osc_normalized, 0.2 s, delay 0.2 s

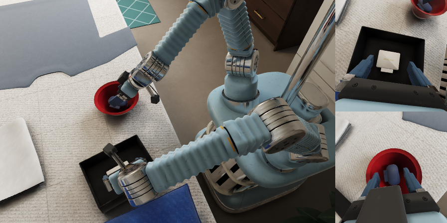R 579 -194 621, 52 -36 -78, -62 -79 -5, 68. L 634 95 616, 12 -56 -82, -98 -21 0, 94. Camera 620 427 1333, -21 -55 -81, -94 35 0

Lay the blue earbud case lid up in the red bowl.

[-0.106, 0.019, 0.163, 0.000, 0.000, 0.000, -1.00, -0.071, 0.040, 0.148, 0.000, 0.000, 0.000, -1.00]
